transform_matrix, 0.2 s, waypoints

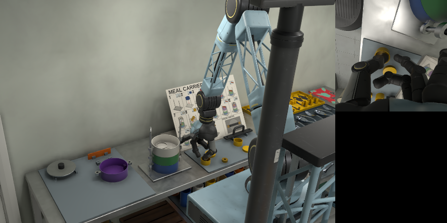R 582 -163 42, 4 2 -100, 97 25 4, 13, tips 0 -19 176, 30 123 158, 0 17 178, -30 -25 119. Base. Camera -506 774 972, 74 -51 -45, -56 -83 2
matrix: -0.247 0.968 0.039 0.582 0.969 0.246 0.017 -0.163 0.007 0.042 -0.999 0.042; gripper: 0.013; thumb: 0.000 -0.019 0.176; index: 0.030 0.123 0.158; middle: 0.000 0.017 0.178; ring: -0.030 -0.025 0.119
base: 0.000 0.000 0.000

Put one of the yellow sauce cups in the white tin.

matrix: -0.247 0.968 0.041 0.581 0.969 0.246 0.016 -0.163 0.006 0.044 -0.999 0.039; gripper: 0.012; thumb: 0.000 -0.018 0.176; index: 0.030 0.122 0.159
